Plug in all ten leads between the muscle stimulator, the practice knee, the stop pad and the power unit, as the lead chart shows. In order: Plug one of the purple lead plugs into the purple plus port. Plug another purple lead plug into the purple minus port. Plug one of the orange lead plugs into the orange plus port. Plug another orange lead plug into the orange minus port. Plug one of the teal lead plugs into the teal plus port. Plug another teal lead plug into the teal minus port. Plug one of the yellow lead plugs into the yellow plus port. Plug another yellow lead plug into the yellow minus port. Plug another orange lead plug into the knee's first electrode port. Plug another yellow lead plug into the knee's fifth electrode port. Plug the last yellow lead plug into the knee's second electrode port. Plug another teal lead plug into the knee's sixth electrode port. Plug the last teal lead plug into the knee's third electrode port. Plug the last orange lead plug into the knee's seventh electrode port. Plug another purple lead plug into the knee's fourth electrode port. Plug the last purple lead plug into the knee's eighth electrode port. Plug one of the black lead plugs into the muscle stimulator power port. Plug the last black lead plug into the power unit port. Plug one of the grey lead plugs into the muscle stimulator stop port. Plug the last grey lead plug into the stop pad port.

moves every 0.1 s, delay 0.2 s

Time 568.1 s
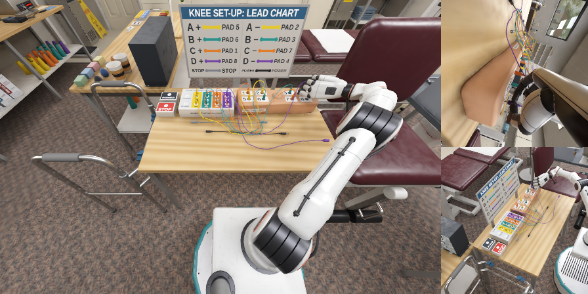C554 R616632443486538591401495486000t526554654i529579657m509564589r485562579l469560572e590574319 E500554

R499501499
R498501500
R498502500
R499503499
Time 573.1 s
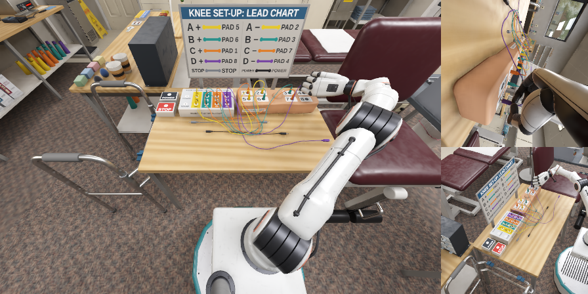C554 R615628443484539591401495485000t524554655i527575657m509562601r486558590l470556581e590574319 E500554

R499509498
R501511498t502505498i501494497m500500499r500500499l500500499
R501511498
R499510500
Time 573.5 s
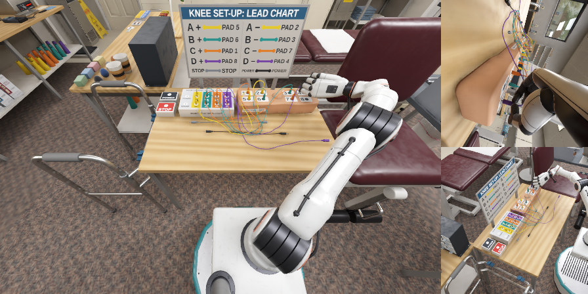C554 R615630443484539591401495485000t521555654i526576658m509562601r486558590l470556581e590574319 E500554

Rt504506498i501492496m500500498r500501498l501500499
Ri502492495
R500505498t505507497i502491495m500500498r500501498l500501498
hold
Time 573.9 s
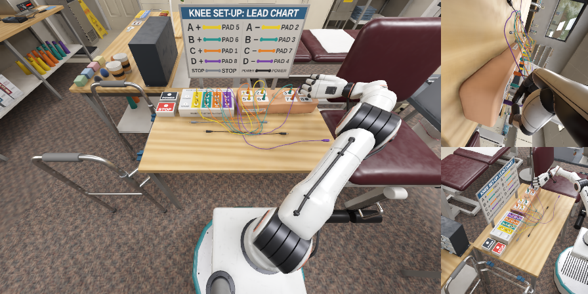C554 R615631443484539591401495485000t521555654i526576658m510562599r486558588l470556580e591575319 E500554

Rt505509496i502490494m499500498r500500498
hold
Rt505510496i502489493m500500498l501500499
hold
Rt504511495i502487492m500500499r499501499l501500499
hold
Rt505512495i503486492m500500498r500501498l500501499
R499504499t505510495i503488493m500500499r500500499
R499501499t504504498i501496496m500500503r500500503l501500502
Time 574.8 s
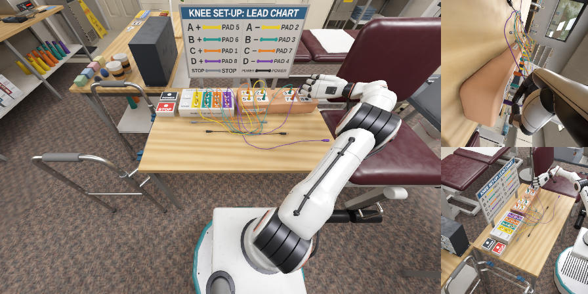C554 R615631443484539591401495485000t521555654i526576658m509563596r486559585l470557577e591575319 E500554

R500497494t503497500i499505498m500500508r500498507l501498506
R502493483t502494501i498508499m500500509r500500506l500499505
R503489471498498498500t502494501i498508500m500500503r500500503
R503485465495494494500m500500503r500500503l500500502
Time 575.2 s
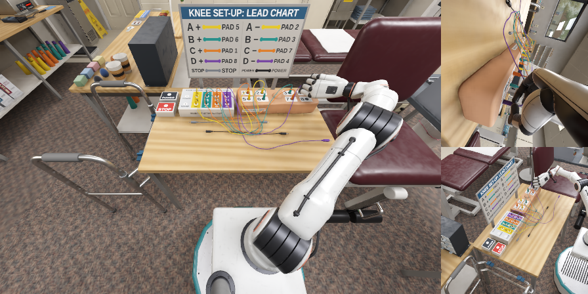C555 R615630442484539591401495485000t523554654i526578656m509562600r486558589l470556581e590574319 E500554

R502488468492491490500t500499500i499501500m500500502
R501492475490490488500
R500495480488490488500i500499500r500499501l501499501
R499496482488490488500l501499501
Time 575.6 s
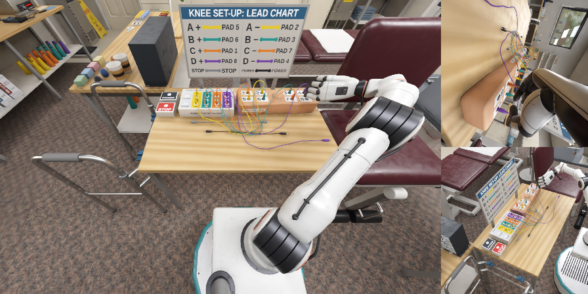C554 R617626428481548586403504477003t524549655i525585657m509562604r486558593l469556583e589566313 E500554

R499496482489489488500
R499496481489489487500
R499497481489490487500
R499498481488490487500
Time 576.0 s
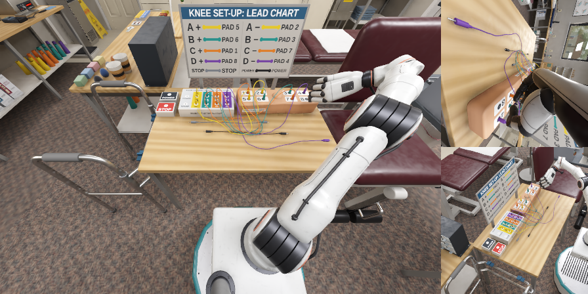C554 R617625419479564574409516461003t524549655i525584657m509562605r486557594l470555584e587564313 E500554

R499499482488490488500
R499499482489490488500
R498499481489489487500
R498499481488490487500
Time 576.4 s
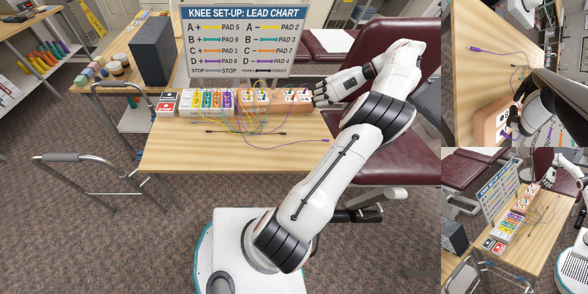C554 R618626411482576562419524447003t524549655i525584657m509562605r486557594l470555584e584563315 E500554

R498500482488490487500
R499501481488490487500
R499501480488490487500
R499501481488490487500
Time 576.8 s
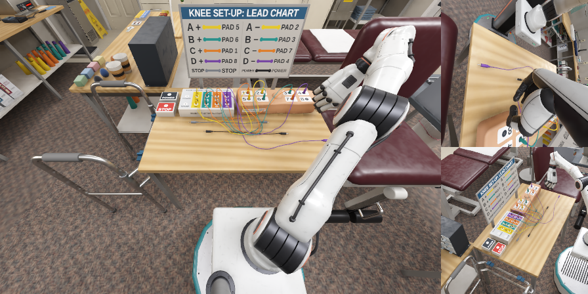C554 R618626402491588546436529429003t524549655i525584657m509562605r486557594l470555584e579561316 E500554

R498502481489490487500
R498504481489490487500
R498504481488490487500
R498504481488490487500
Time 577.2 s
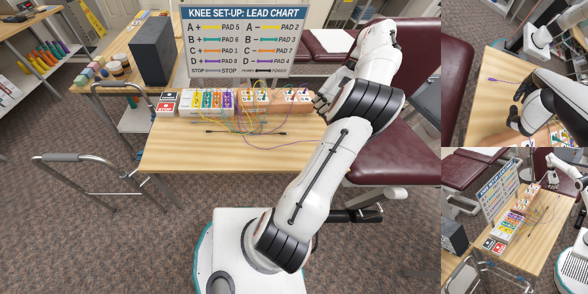C554 R619628392503595531453529416003t524549655i525584657m509562605r486557594l470555584e573556316 E500554

R499505481488490487500
R499506481489491487500
R499508483489491487500
R498510483489490487500
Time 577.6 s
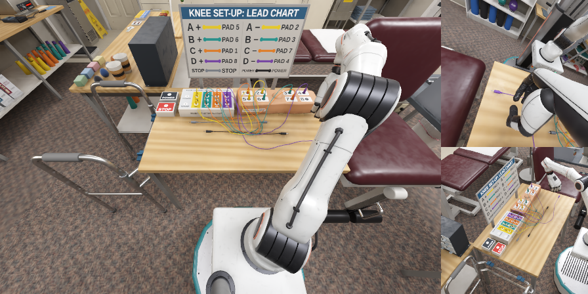C554 R620630385515597519470523407003t524549655i525584657m509562605r486557594l470555584e566552315 E500554

R499512485489490488500
R499515486489491487500
R499519488490491488500
R499525490491492489500
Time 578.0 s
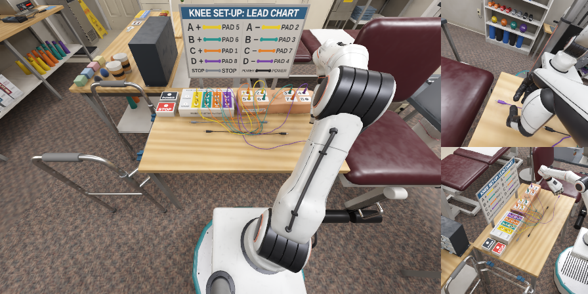C554 R620634377531595508487512402003t524549655i525584657m509562605r486557594l470555584e560548313 E500554

R499525494493495492500
R499522497
R499514498
R499506499
